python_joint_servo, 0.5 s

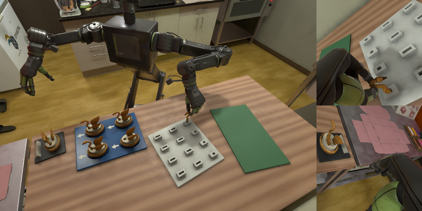R joints 78 57 -52 114 -117 96 -129, 492 -267 197, 1 0 -100, 100 -8 1, 96, tips 15 -12 123, 21 106 124, 4 106 125, -13 107 122, -28 104 102. L joints 125 98 -117 134 54 -93 81, 349 443 102, 1 0 -100, -68 -73 0, 0, tips 15 -37 124, 16 -56 126, 7 -44 66, -10 -41 59, -22 -41 53. Torso joints 370. Base. Camera 912 444 728, -65 -19 -73, -30 95 2
right.servo_j([1.363, 0.996, -0.907, 1.990, -2.041, 1.682, -2.252])
right.gripper.move(0.096)
right.move_thumb(0.015, -0.012, 0.123)
right.move_index(0.021, 0.106, 0.124)
right.move_middle(0.004, 0.106, 0.125)
right.move_ring(-0.013, 0.107, 0.122)
right.move_little(-0.028, 0.104, 0.102)
left.servo_j([2.174, 1.719, -2.047, 2.342, 0.951, -1.618, 1.407])
left.gripper.move(0.000)
left.move_thumb(0.015, -0.037, 0.124)
left.move_index(0.016, -0.056, 0.126)
left.move_middle(0.007, -0.044, 0.066)
left.move_ring(-0.010, -0.041, 0.059)
left.move_little(-0.022, -0.041, 0.053)
torso.move(0.370)
base.move(0.000, 0.000, 0.000)

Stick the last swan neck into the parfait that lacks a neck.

left.servo_j([2.173, 1.371, -1.969, 2.256, 1.131, -1.677, 1.600])
left.move_thumb(0.015, -0.041, 0.123)
left.move_index(0.017, -0.052, 0.124)
left.move_middle(0.007, -0.044, 0.067)
left.move_ring(-0.010, -0.042, 0.060)
left.move_little(-0.021, -0.040, 0.054)
